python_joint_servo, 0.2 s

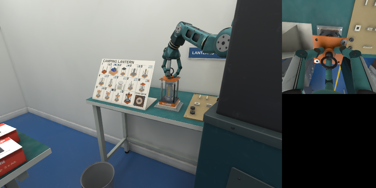R joints -66 26 84 9 -71 166, 266 471 184, 0 0 -100, -17 -99 0, 32, tips 0 -24 152, 21 12 152, -21 12 152. Torso joints 824. Base. Camera -408 41 370, 66 66 -35, 70 -72 -2
arm.servo_j([-1.160, 0.448, 1.473, 0.164, -1.242, 2.902])
arm.gripper.move(0.032)
arm.move_thumb(0.000, -0.024, 0.152)
arm.move_index(0.021, 0.012, 0.152)
arm.move_middle(-0.021, 0.012, 0.152)
torso.move(0.824)
base.move(0.000, 0.000, 0.000)

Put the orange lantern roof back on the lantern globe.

arm.servo_j([-1.153, 0.448, 1.465, 0.181, -1.238, 2.877])
arm.gripper.move(0.017)
arm.move_thumb(0.000, -0.012, 0.147)
arm.move_index(0.006, 0.003, 0.145)
arm.move_middle(-0.006, 0.004, 0.145)
